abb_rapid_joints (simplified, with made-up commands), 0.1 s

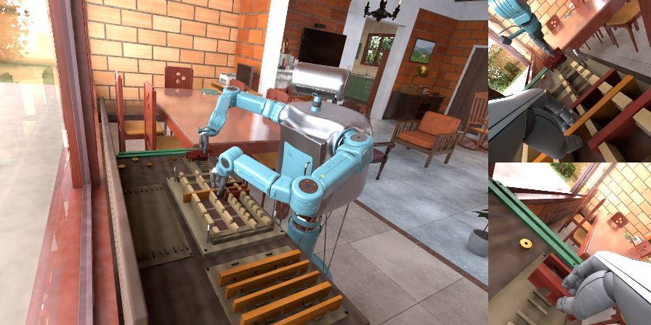R joints 115 63 -113 123 69 -109 148, 436 -384 62, 0 0 -100, 0 -100 0, 5, tips 15 36 124, 23 57 126, 6 56 126. L joints 81 20 -75 90 85 -62 -26, 499 -35 30, 1 -2 -100, -1 100 -2, 5, tips 14 -36 124, 23 -56 125, 6 -57 125. Torso joints 203. Base. Camera 907 827 586, -47 -79 -40, -88 46 13
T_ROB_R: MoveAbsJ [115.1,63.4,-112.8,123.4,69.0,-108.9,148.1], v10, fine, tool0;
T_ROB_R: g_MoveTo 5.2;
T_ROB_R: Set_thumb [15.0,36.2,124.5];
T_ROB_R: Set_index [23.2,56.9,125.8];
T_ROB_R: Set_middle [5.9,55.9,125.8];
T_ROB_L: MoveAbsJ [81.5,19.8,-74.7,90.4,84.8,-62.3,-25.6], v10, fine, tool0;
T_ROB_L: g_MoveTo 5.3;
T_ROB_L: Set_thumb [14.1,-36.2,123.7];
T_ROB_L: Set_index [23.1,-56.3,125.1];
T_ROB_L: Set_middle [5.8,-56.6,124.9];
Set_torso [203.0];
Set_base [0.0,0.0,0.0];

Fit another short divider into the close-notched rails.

T_ROB_R: MoveAbsJ [115.5,63.5,-112.6,123.7,68.8,-109.0,146.9], v20, fine, tool0;
T_ROB_R: g_MoveTo 0.0;
T_ROB_R: Set_thumb [16.8,49.7,120.1];
T_ROB_R: Set_index [22.0,50.1,123.5];
T_ROB_R: Set_middle [5.5,48.8,122.7];
T_ROB_L: MoveAbsJ [81.4,19.8,-74.8,90.3,84.7,-62.2,-25.7], v10, fine, tool0;
T_ROB_L: g_MoveTo 0.0;
T_ROB_L: Set_thumb [15.1,-44.2,121.3];
T_ROB_L: Set_index [22.6,-51.8,123.6];
T_ROB_L: Set_middle [5.7,-52.3,123.1];
Set_base [-0.2,0.0,0.0];
